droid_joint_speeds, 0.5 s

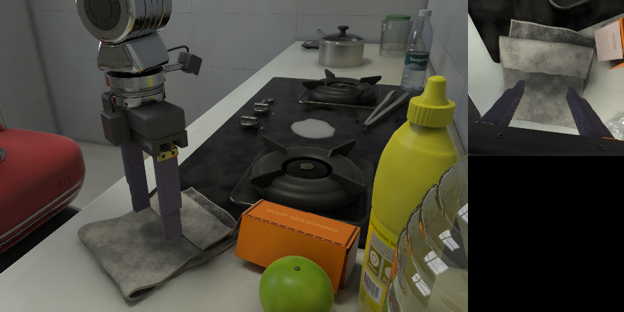R joints 3 16 122 0 41 -64, 465 -26 39, 0 0 -100, 87 -50 0, 76. Camera 727 -397 342, -32 84 -44, 94 35 -2

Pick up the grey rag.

[-0.01, 0.08, 0.03, -0.02, -0.11, 0.03, 0.41]
